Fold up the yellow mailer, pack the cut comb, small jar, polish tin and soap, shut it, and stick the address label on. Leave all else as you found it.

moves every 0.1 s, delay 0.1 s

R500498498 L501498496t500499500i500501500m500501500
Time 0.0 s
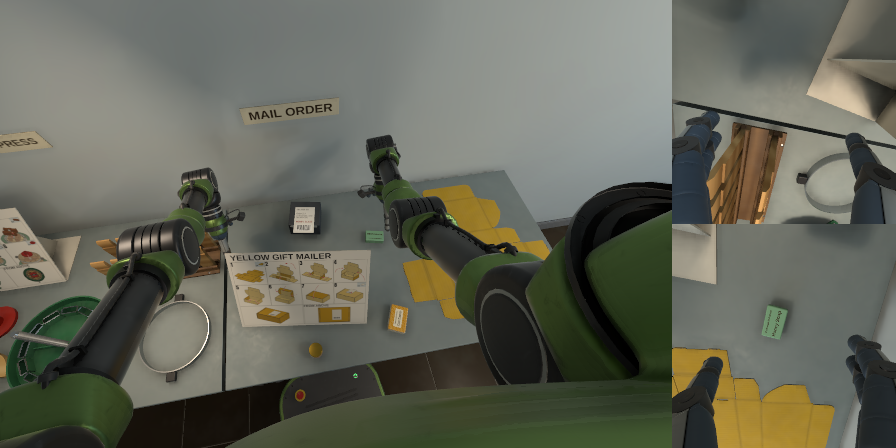C559 R540713391500600500470500595126t500425646i512574647m488574647e543628327 L414713360500600500530500404126t500575645i512426647m488426647e426614303 E483559

R497499500502501500500 L501498496501502500500t500497501i500503501m500503501
R493500502506502500500 L502497495503505500500t500489504i500509503m500509503
R487501504512503501500 L504497492504510499500t500496501i500502501m500502501
R480500506518505501500 L507497492503516497500t500487504i500510503m500510503
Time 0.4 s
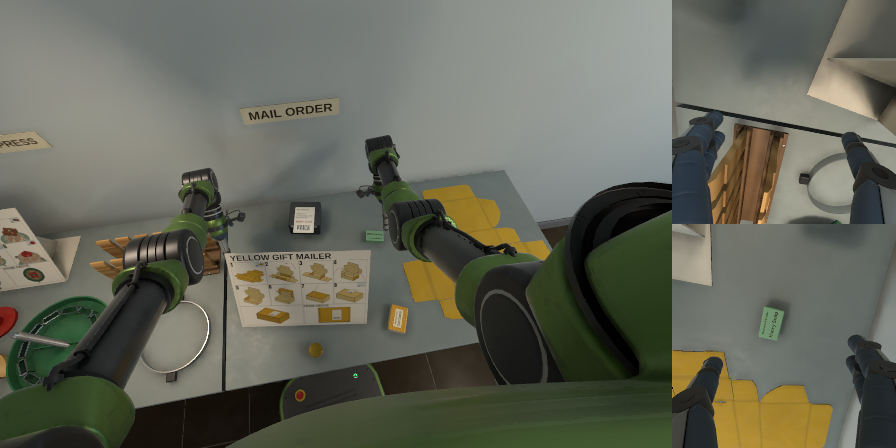C559 R538713392500600504472497596126t500425646i512574647m488574647e543629325 L414713359500600501526501404121t500569648i512431648m488431648e427618300 E483559

R473496505523506502500 L510497494502521496500t500502497i500500498m500500498
R466490503526506502500 L513498499501525494500t500502497i500501498m500501498
R463483500526506503500 L517499501502527493500t500504497
R462478498525505502500 L521498504503529492500t500498499i500502499m500502499
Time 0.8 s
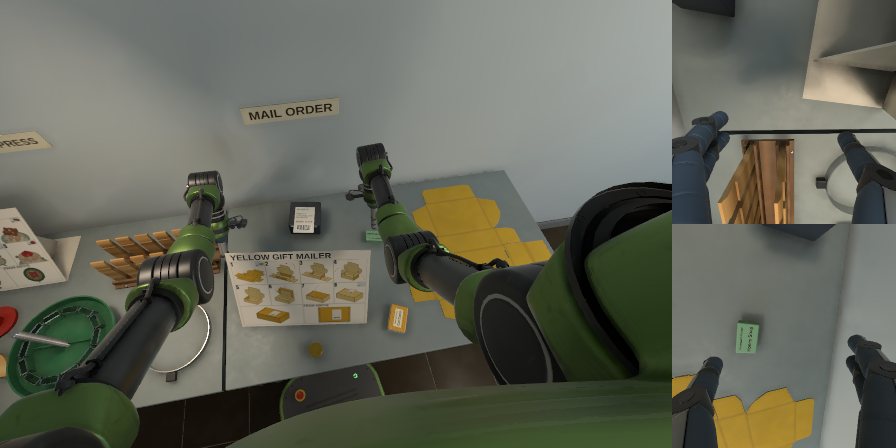C559 R528712395499595530478470593126t500425646i512574647m488574647e541639313 L418713359507600503501503400117t500568646i512434647m488434647e430626295 E483559

R468478497520505501500 L525498503504531492500t500496500i500504500m500504500
R476483497514503500500 L530496504504533491500t500496500i500504500m500504500
R486489498508502500500 L535494505504535491500t500496500i500504500m500504500
L539492506503536491500t500496500i500504500m500504500
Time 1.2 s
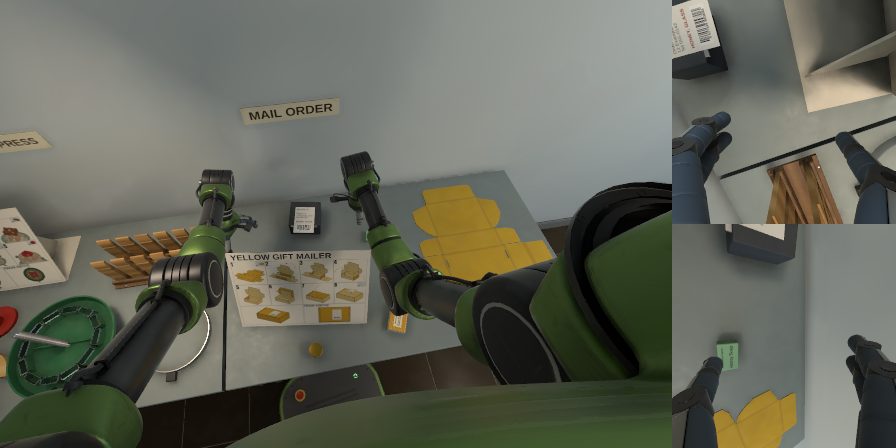C559 R518704395501586552483449584126t500425646i512574647m488574647e539647298 L429712361520598502460510409108t500563646i512438647m488438647e436627295 E483559

L543490507503538491500t500496500i500504500m500504500
L547487507502540491500t500496500i500504500m500504500
L551483506502541491500t500496500i500504500m500504500
L554479504501541493500t500496500i500504500m500504500
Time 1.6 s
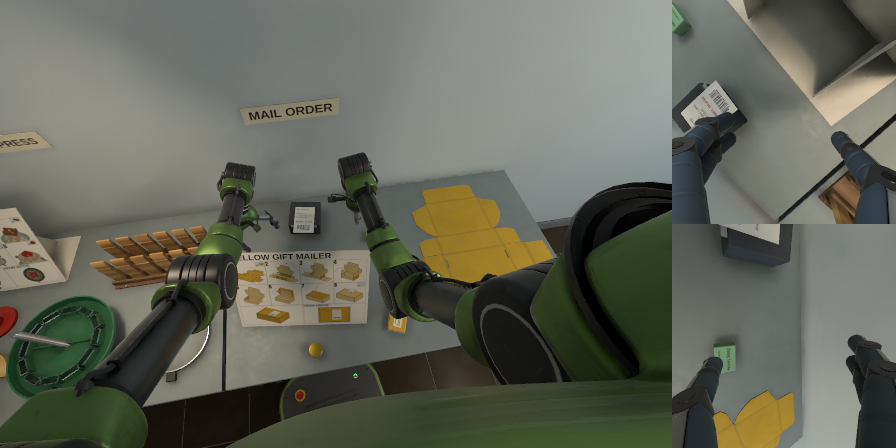C559 R517704395501585553484448584126t500425646i512574647m488574647e539647297 L445708364529595493424519438099t500558646i512443647m488443647e444627295 E483559

L555476502501538494500t500496500i500504500m500504500
L554475501501535496500t500496500i500504500m500504500
L546477499501529497500t500499500i500501500m500501500
L535481498500522498500t500489500i500509500m500509500
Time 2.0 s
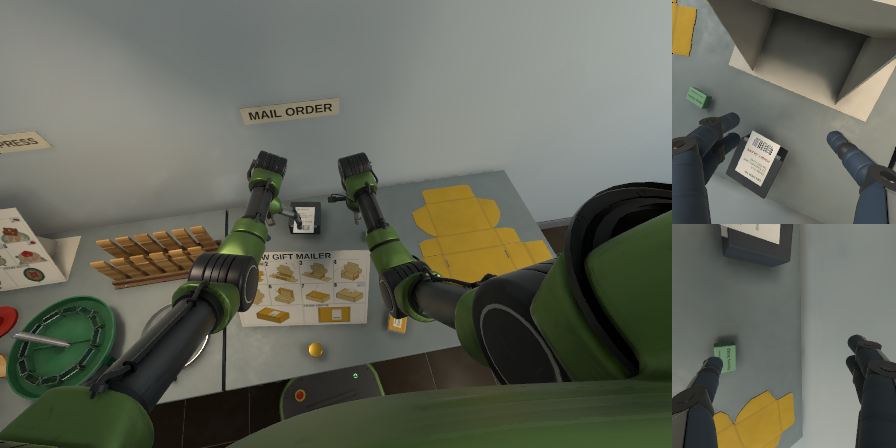C559 R517704395501585553484448584126t500425646i512574647m488574647e539647298 L463700365529594481406524476091t500554646i512447647m488447647e453627295 E483559

L521487498500513499500t500498500i500502500m500502500
Lt500490500i500508500m500508500
Lt500503500i500498500m500498500
hold
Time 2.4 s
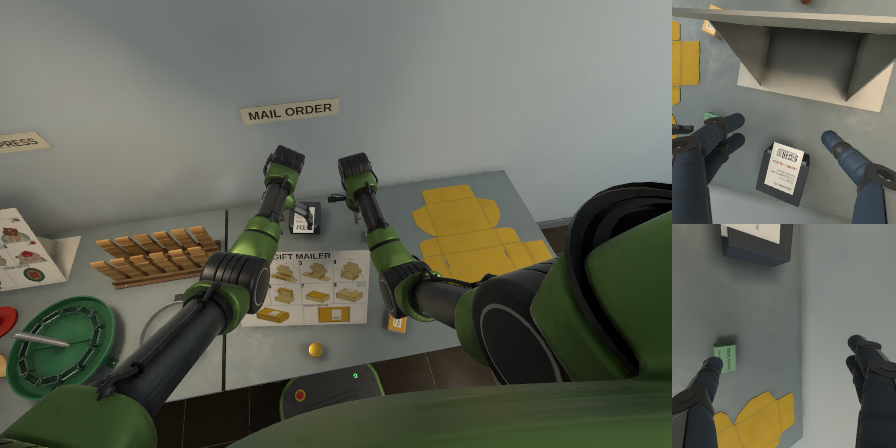C559 R517704395501585553484448584126t500425646i512574647m488574647e539647298 L469697364527594478404525487077t500547646i512452647m488452647e456627294 E483559

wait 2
L500499498
hold
R499498498 L500498497
hold
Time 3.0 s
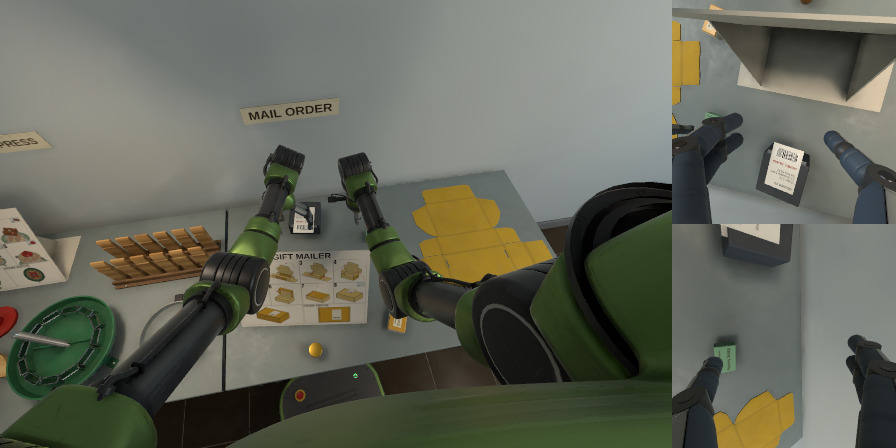C559 R517704395501585553484448584126t500425646i512574647m488574647e539647298 L469697364527594478404525487085t500551646i512449647m488449647e456627294 E483559

hold
hold
hold
B500499500
B498495499
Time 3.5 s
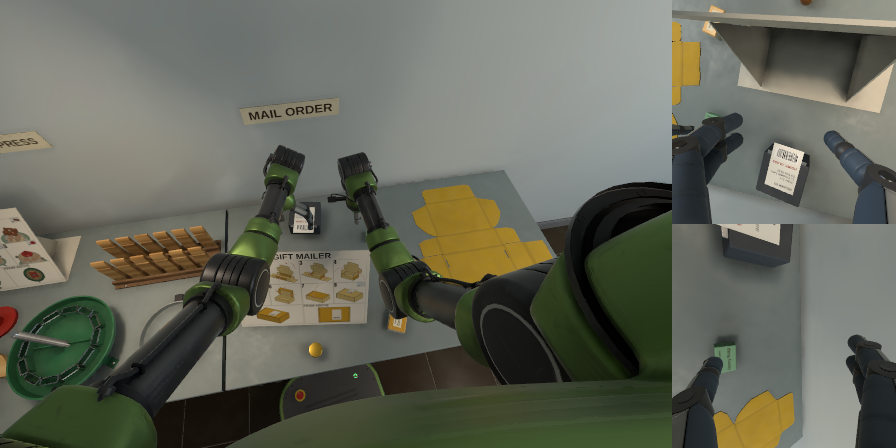C559 R517704395501585553484448584126t500425646i512574647m488574647e539647298 L469697364527594478404525487085t500551646i512449647m488449647e456627294 E483559

B496489499
B494482498
B493476498
B491471497
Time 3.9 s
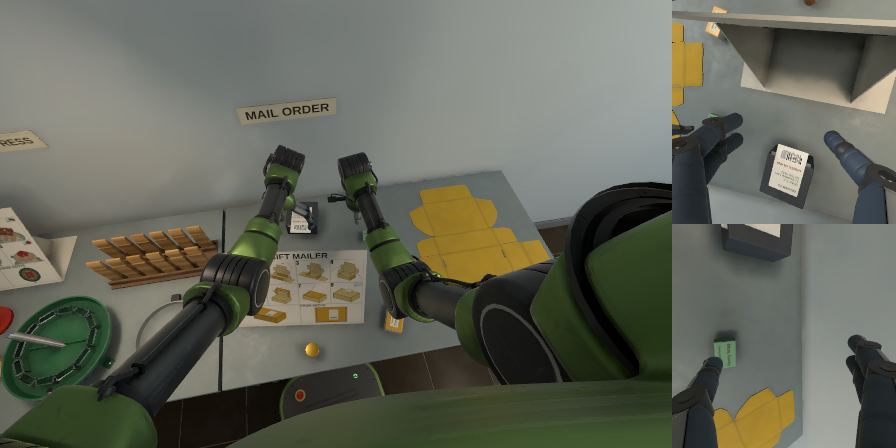C559 R518704395501585553484448584126t500425646i512574647m488574647e541647297 L470697364528593478404525487085t500552646i512449647m488449647e458628294 E483559

R503500499 B489466497
B487461496
B486456495
B484452495
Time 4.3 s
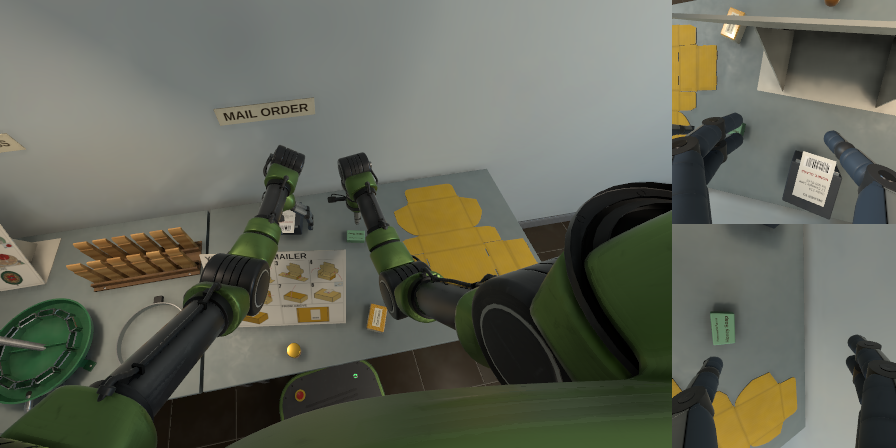C559 R517704395501585553484448584126t500425646i512574647m488574647e542647297 L469697364527594478404525487085t500552646i512449647m488449647e460628294 E483559

L501499498 B483447495
B482444494
B481440493
B479438493
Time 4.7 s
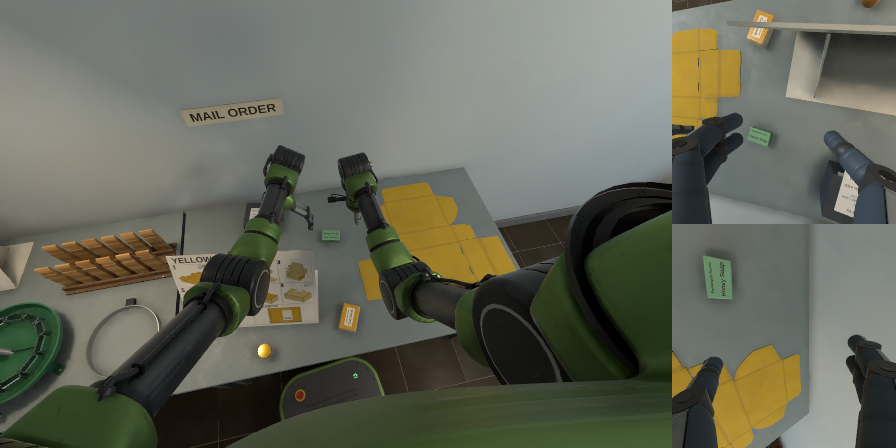C559 R517704395501585553484448584126t500425646i512574647m488574647e540647297 L469697364527594478404525487085t500552646i512449647m488449647e457628294 E483559

B479435494
B479434493
B478433493
B477433493
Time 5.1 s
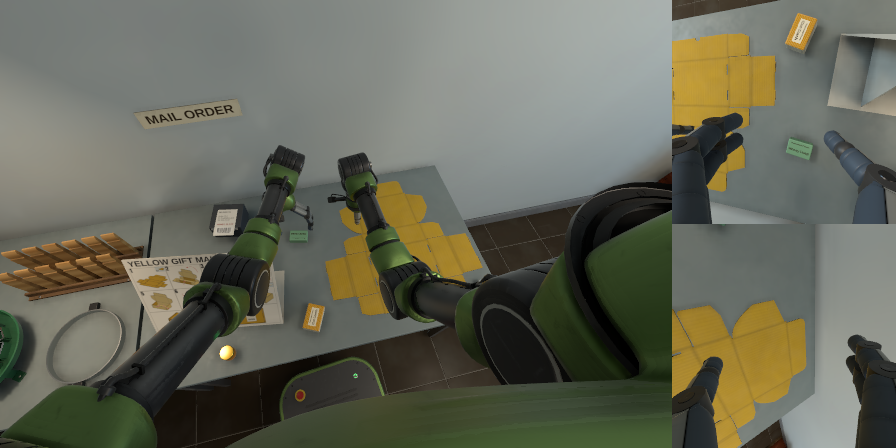C559 R517704395501585553484448584126t500425646i512574647m488574647e543647297 L469697364527594478404525487085t500552646i512449647m488449647e460628294 E483559

B478432493
B478432493
B478433493
B479435493
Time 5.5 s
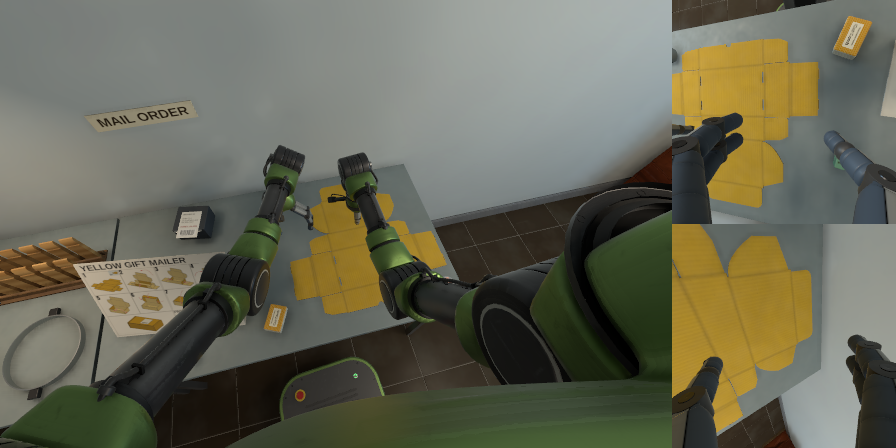C559 R517704395501585553484448584126t500425646i512574647m488574647e539647298 L469697364527594478404525487085t500552646i512449647m488449647e456628294 E483559

B480437493
B480439494
B481442494
B482446494
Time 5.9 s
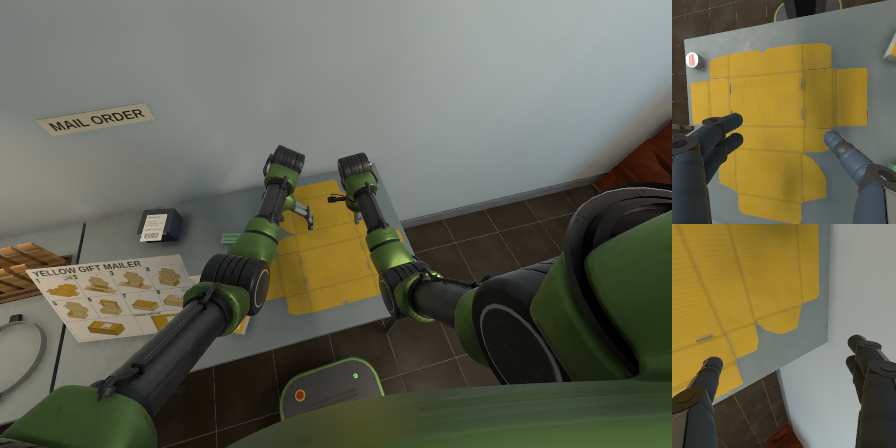C559 R516704395501585552484448584126t500425646i512574647m488574647e538647297 L468697364527594478404525487085t500552646i512449647m488449647e456628294 E483559

B484450494
B485454495
B487459496
B488464497
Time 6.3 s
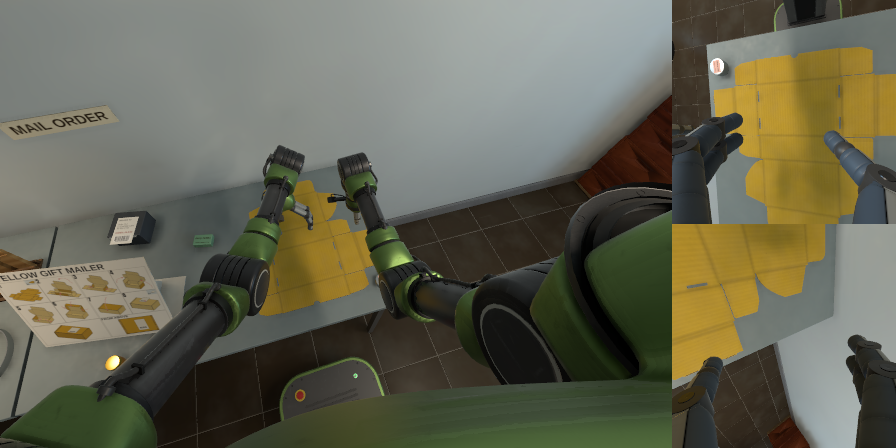C559 R516704395501585553484448584126t500425646i512574647m488574647e540647297 L468697364527594478404525487085t500552646i512449647m488449647e457628294 E483559

B490469497
B492474497
B494480498
B495486499
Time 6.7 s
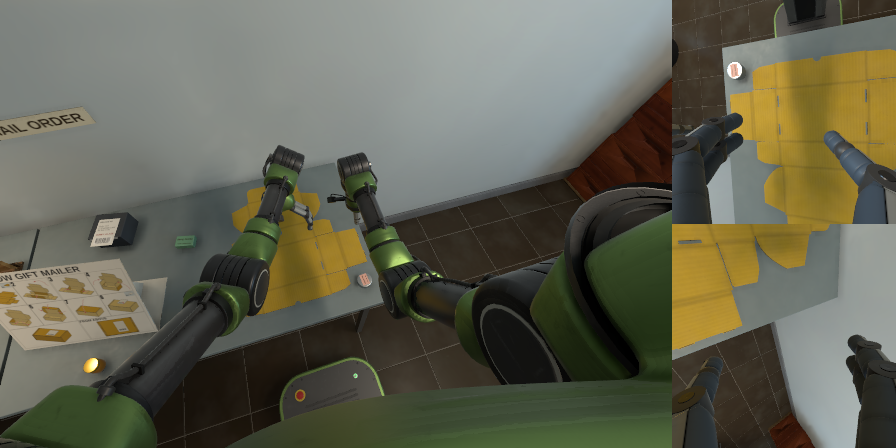C559 R516704395501585553484448584126t500425646i512574647m488574647e539647298 L468697364527594478404525487085t500552646i512449647m488449647e456628294 E483559

B497492499
hold
hold
hold
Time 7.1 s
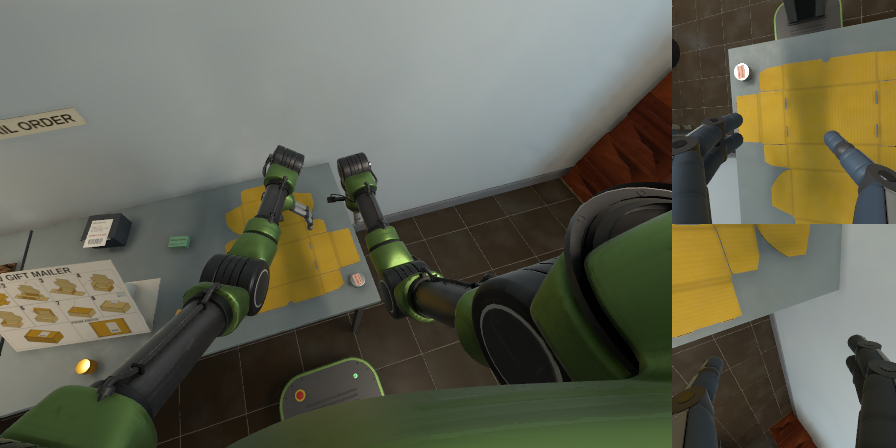C559 R516704395501585553484448584126t500425646i512574647m488574647e538647298 L468697364527594478404525487085t500552646i512449647m488449647e455628294 E483559

hold
hold
hold
hold
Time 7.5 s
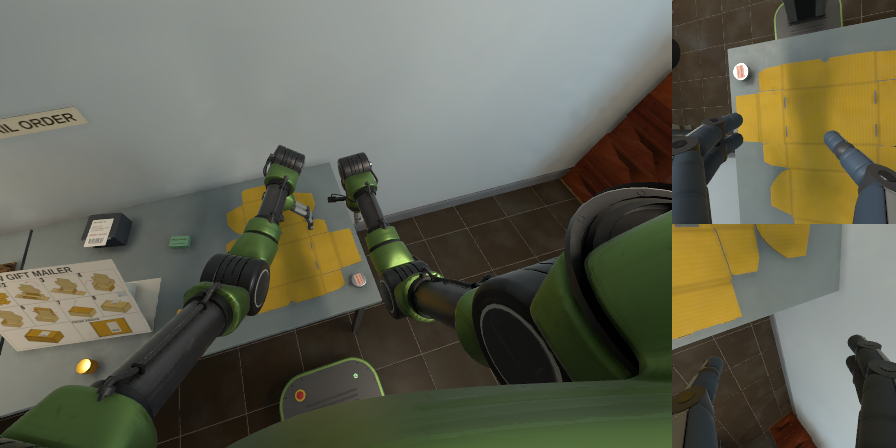C559 R517704395501585553484448584126t500425646i512574647m488574647e539647297 L469697364527594478404525487085t500552646i512449647m488449647e457628294 E483559

hold
hold
hold
R499502499e499502502 L499502498e500501502
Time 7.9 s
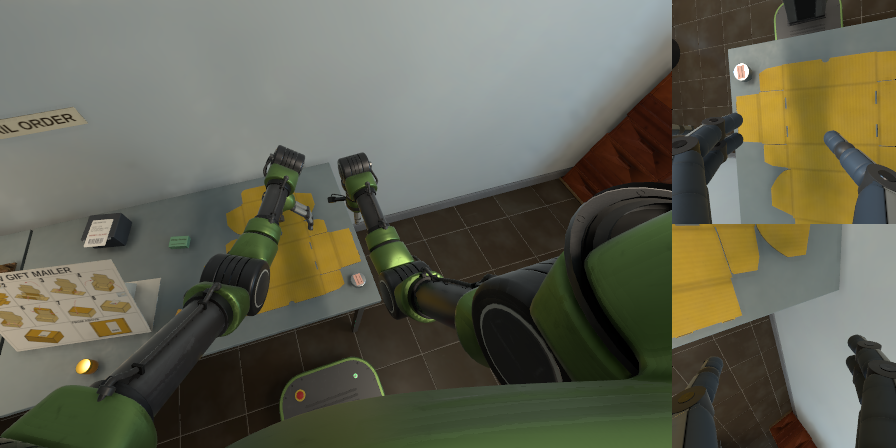C559 R517704395501585553484448584126t500425646i512574647m488574647e539647297 L469697364527594478404525487085t500552646i512449647m488449647e456628294 E483559

R500509499e499509502 L500509498e500508502
R500517498e499518502 L500518498e500516502
R500525498e499523502 L500526499e500521503
R500530499e499525502 L500530499e500522504
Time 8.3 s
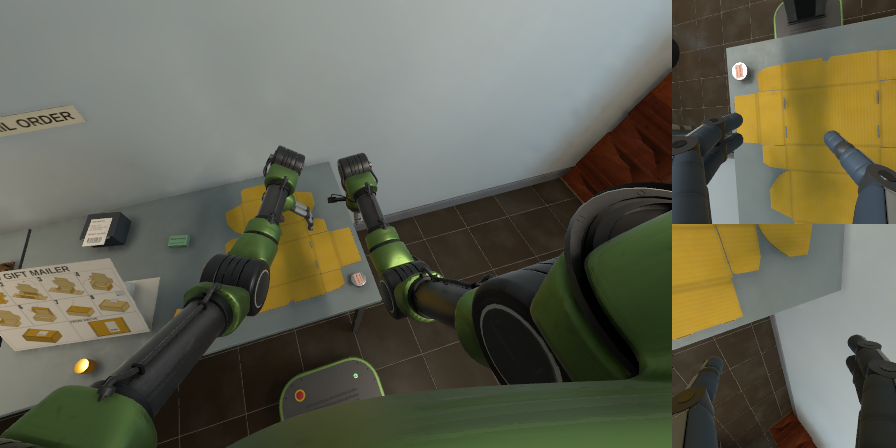C559 R517704395501585553484448584126t500425646i512574647m488574647e539648298 L469697364527594478404525487085t500552646i512449647m488449647e456629294 E483559

R499531499e499525502 L499530499e500522503
R500527499e499524502 L499527498e500523502
R500523499e499524502 L499523498e500523502
R500522499e499524502 L500523498e500523502
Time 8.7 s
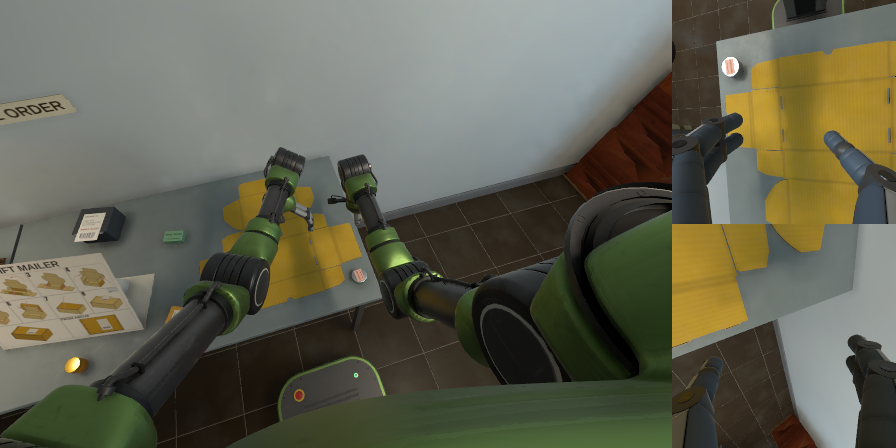C559 R517706395501585552484448584126t500425646i512574647m488574647e539648297 L469699364527594478404525487085t500552646i512449647m488449647e456628294 E483559

R499523499e499524502 L500523498e500523502
R499524499e499524502 L500524499e500523503
R499521499e499525502 L499520499e500524502
R500514499e499520502 L499514499e500520501
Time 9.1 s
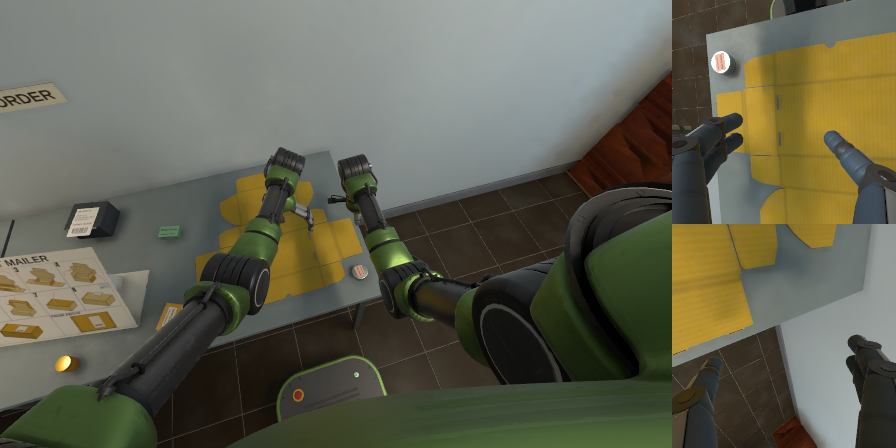C559 R517706395501585553484448584126t500425646i512574647m488574647e539647298 L469698364527594478404525487085t500552646i512449647m488449647e456627294 E483559

hold
R500500498
hold
hold
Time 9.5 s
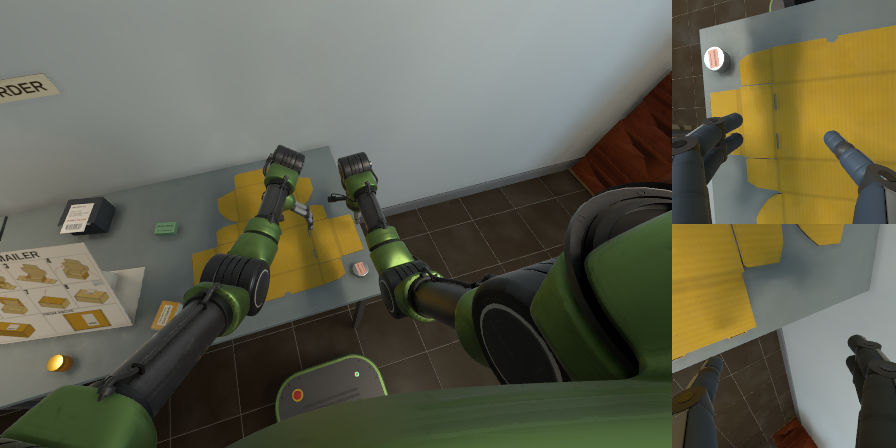C559 R517704395501585553484448584126t500425646i512574647m488574647e539647297 L469696364527594478404525487085t500552646i512449647m488449647e456628294 E483559

hold
hold
E508500
E530501
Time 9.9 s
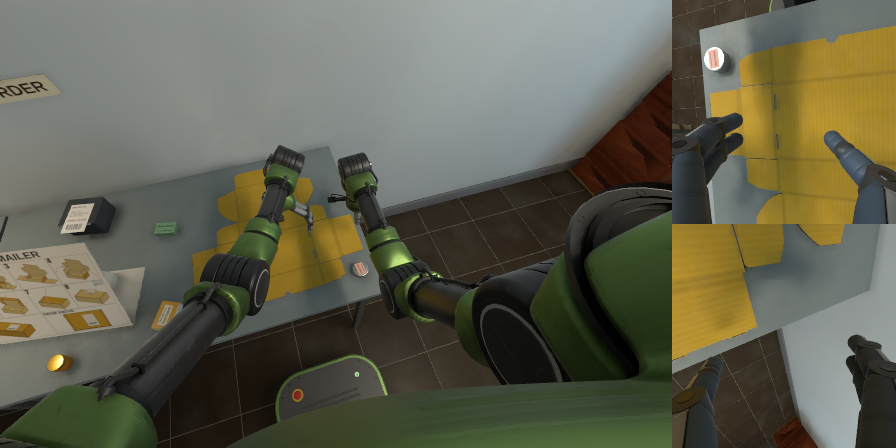C559 R518704395501585553484448584126t500425646i512574647m488574647e539647297 L469697364527594477404525487085t500552646i512449647m488449647e457628294 E483559

E555502
E569503
E559503
hold
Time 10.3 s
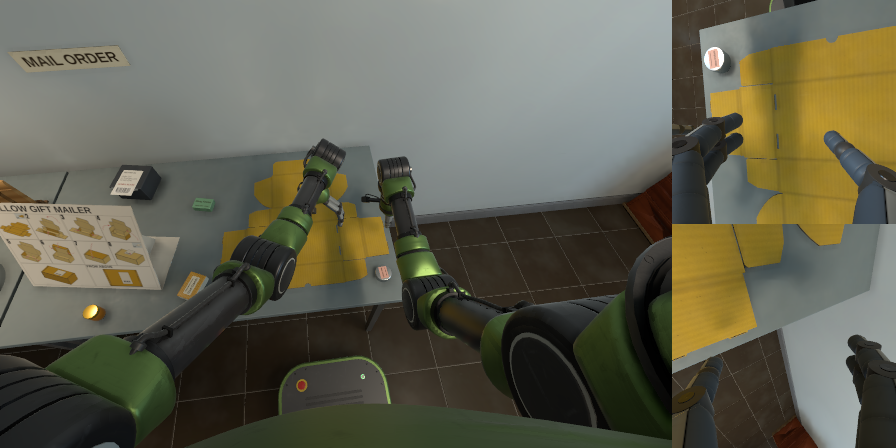C560 R551704388512585551502448586126t500425646i512574647m488574647e552647288 L497697368522594472403525507085t500552646i512449647m488449647e470627302 E495560

hold
hold
hold
hold
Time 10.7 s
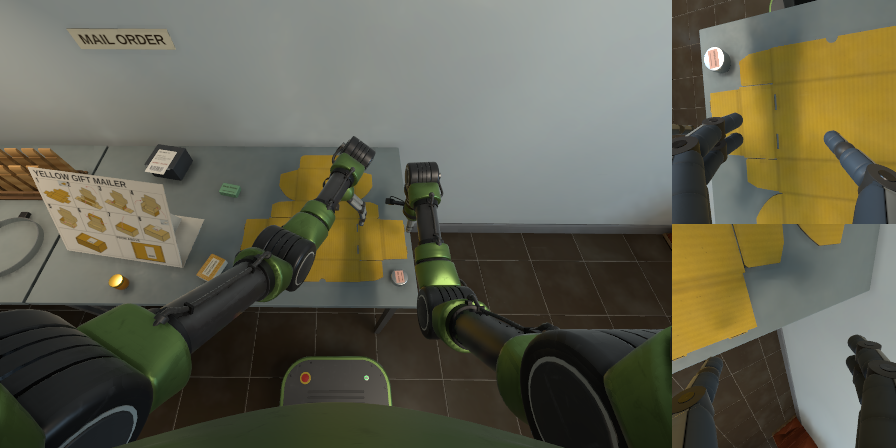C560 R564704383516585550509448585126t500425646i512574647m488574647e556647284 L509696368519594471404525516085t500552646i512449647m488449647e476627305 E500560

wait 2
R501494505500499500500
R503488513500498500500
R505478525501497500500 L501499498500501500500t500496500i500503500m500503500
R507471535501496499500 L504500496501503500500t500498500
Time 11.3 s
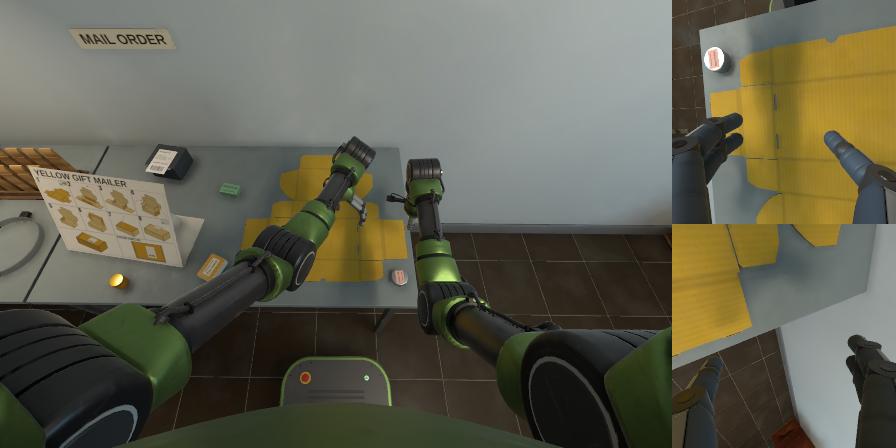C560 R565702386516585550508448585126t500425646i512574647m488574647e556646286 L509696368519594471404525516085t500551646i512449647m488449647e476627305 E500560

R509465543501494499500 L511503490503510501500t500494500i500505500m500505500
R511461547501494499500 L519506482505517502500t500484499i500513500m500513500
R512459548501494500500 L530510473508526503500t500498500i500502500m500502500
R512458549501494500500 L537512467510532504500t500487498i500511499m500511499
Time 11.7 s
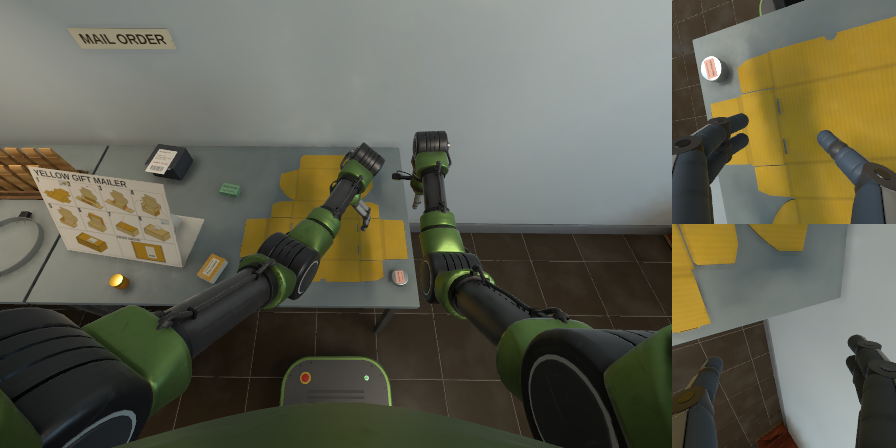C560 R569688403512584552502447585126t500425646i512574647m488574647e559636302 L515698363512595472408522534065t500540646i512458647m488458647e479631298 E500560

R511458549501493499500 L541514463511537504500t500506500i500496500m500496500
R510459547501493499500 L541514462511538504500
R509464542501494499500 L540513461510539504500i500494500m500494500
R507470534501495500500 L540510461510539505500
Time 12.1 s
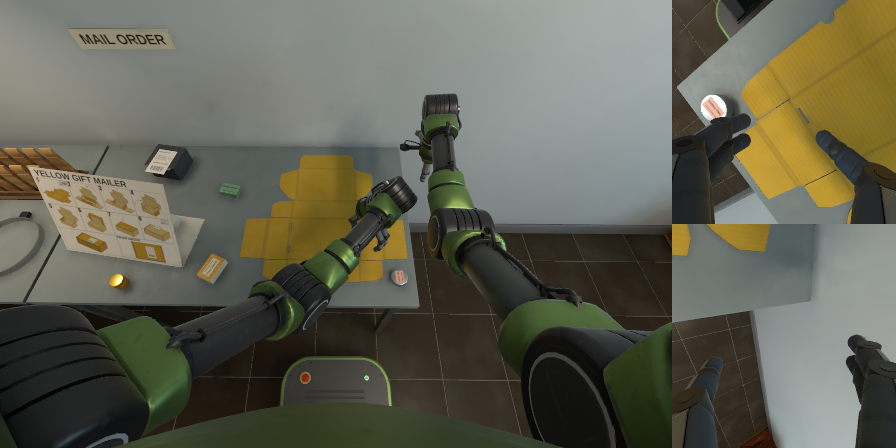C560 R572676419509584554495447584126t500425646i512574647m488574647e560624315 L527703352498598481428512569071t500544646i512456647m488456647e482636288 E500560

R504479522 L540506461510540505500
R502487512 L540502461509539505500
L539497462509537505500
L537493465508534505500
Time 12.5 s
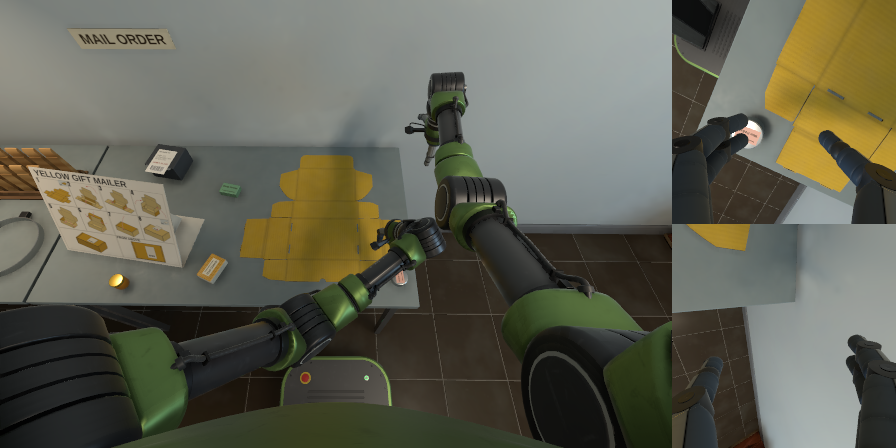C560 R574669427507584554492446584126t500425646i512574647m488574647e562611324 L541705339486599497468499595074t500546646i512455647m488455647e485641275 E500560

L530492472507527504500
L523493479505520502500
L512495488503511501500
hold
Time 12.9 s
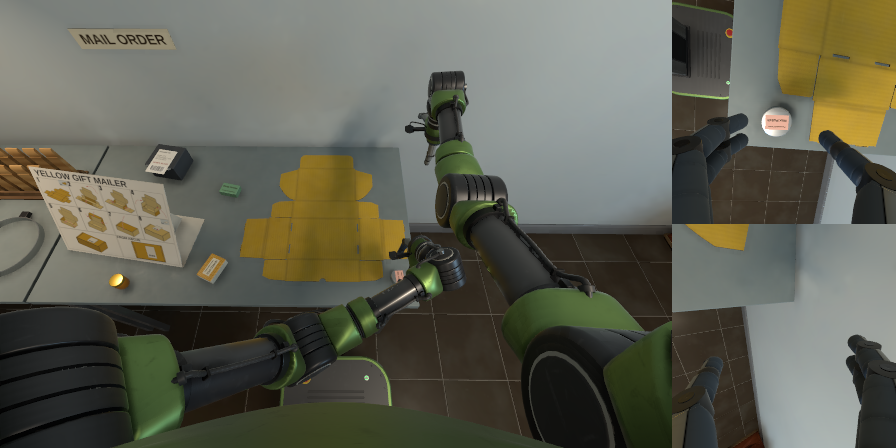C560 R574669427507584554492446584126t500425646i512574647m488574647e562611325 L552703330482598510501490599074t500546646i512455647m488455647e485644266 E500560

R499498499
hold
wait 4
R498498498 L499500500
hold
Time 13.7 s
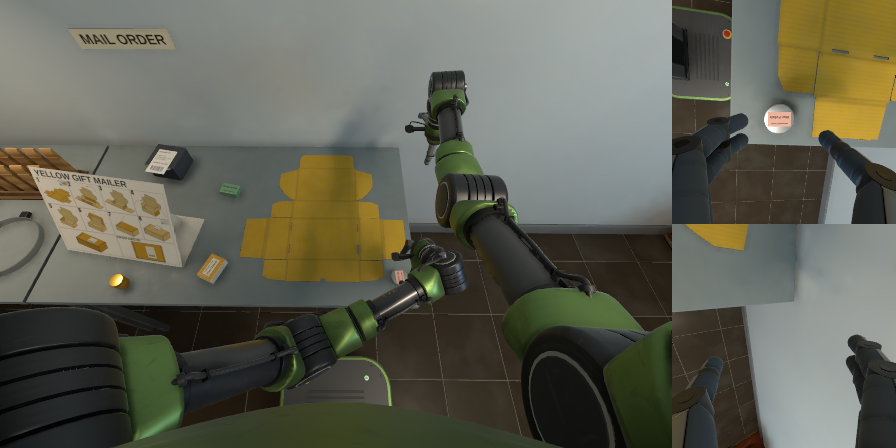C560 R574669427507584554492446584126t500425646i512574647m488574647e562610325 L552703330482598511502490599074t500546646i512455647m488455647e485644266 E500560

hold
R499499498
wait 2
L499509499i500501500m500501500
L499519500i500501500m500501500
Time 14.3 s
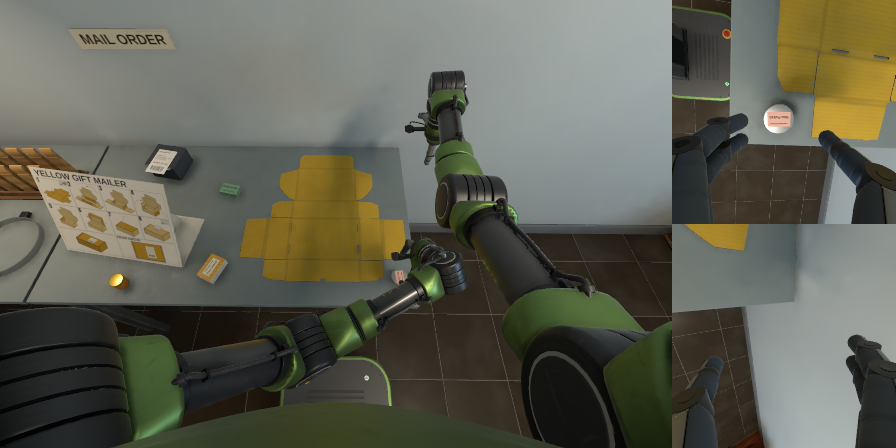C560 R574669427507584554492446584126t500425646i512574647m488574647e562611325 L552703330483598511502490599074t500546646i512455647m488455647e485644266 E500560

L499532500t500496500i500503500m500503500
L499538501t500497500i500503500m500503500
L499539500i500502500m500502500
L499534499t500493499i500506500m500506500
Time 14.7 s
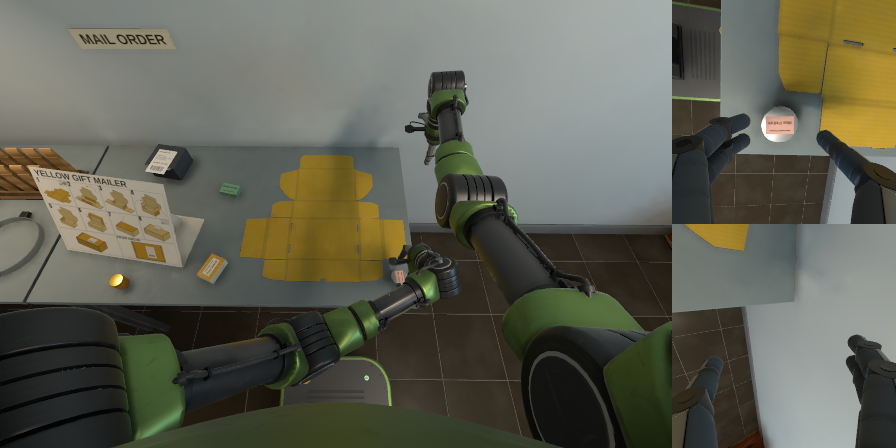C560 R574669427507584554492446584126t500425646i512574647m488574647e562611325 L552716331482598510501490599069t500543646i512457647m488457647e488642267 E500560

L499526499t500498500i500502500m500502500
L499519499t500493499i500506499m500506499
L499510499t500502500i500499500m500499500
L499504499i500499500m500499500
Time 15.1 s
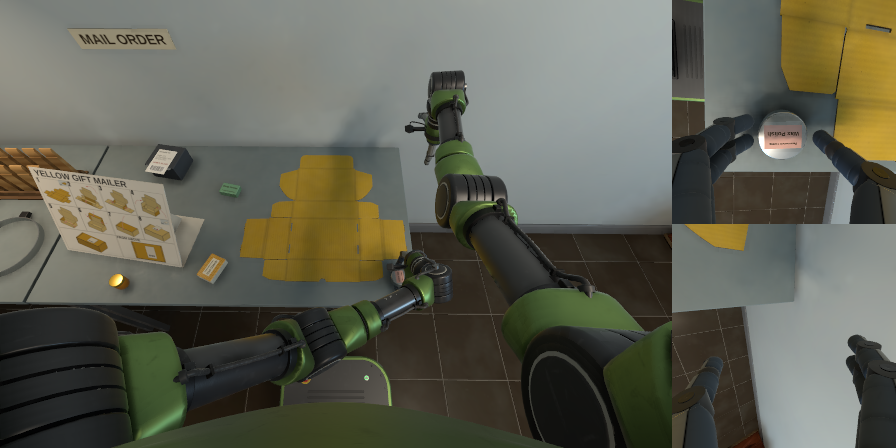C560 R574669427507584554492446584126t500425646i512574647m488574647e562611325 L552723330482598510502490599059t500538645i512462646m488462646e490641269 E500560

hold
Lt500495500i500505500m500505500
Lt500488500i500512500m500512500
Lt500488500i500512500m500512500
